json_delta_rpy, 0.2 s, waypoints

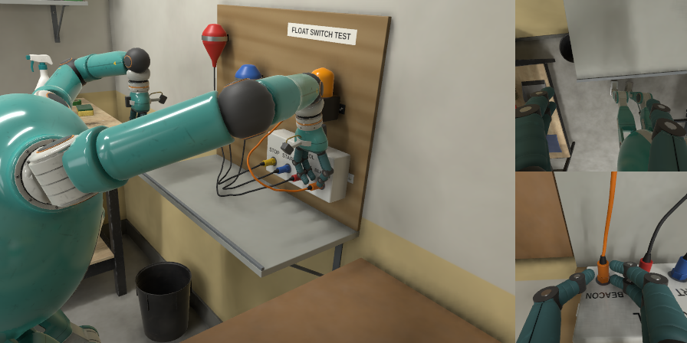R 626 -211 136, 23 4 -97, -15 99 0, 21, tips 0 -18 144, 12 20 147, -12 20 146. L 335 285 129, 0 0 -100, 0 -100 0, 126, tips 0 75 145, 12 -74 147, -12 -74 147. Base. Camera 17 -983 545, 46 80 -38, 87 -49 4

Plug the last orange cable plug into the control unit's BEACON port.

{"right": {"position": {"x": -23.1, "y": -19.1, "z": 22.0}, "rotation": {"roll": 1.1, "pitch": -0.2, "yaw": -0.5}, "grip": 0.27, "thumb": {"thumb_x": 0.0, "thumb_y": -10.0, "thumb_z": 1.0}, "index": {"index_x": 0.0, "index_y": 8.0, "index_z": 0.0}, "middle": {"middle_x": 0.0, "middle_y": 8.0, "middle_z": 0.0}}, "left": {"position": {"x": -0.2, "y": -0.3, "z": 0.1}}, "base": {"forward": -0.1, "left": 0.0, "turn_left": 0.0}}
